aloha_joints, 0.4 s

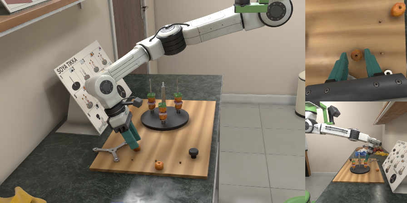R joints -4 77 -102 44 -75 90 -139, 786 307 867, -40 -4 -92, -10 99 0, 39. Torso joints 452. Base. Camera 475 1346 1494, 20 -89 -41, -98 -20 -6
[-0.063, 1.337, -1.786, 0.769, -1.304, 1.565, -2.429, 0.42, 0.452, 0.000, 0.000, 0.000]

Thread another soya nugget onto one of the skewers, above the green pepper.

[-0.077, 1.311, -1.793, 0.732, -1.313, 1.545, -2.452, 0.42, 0.452, 0.000, 0.000, 0.000]
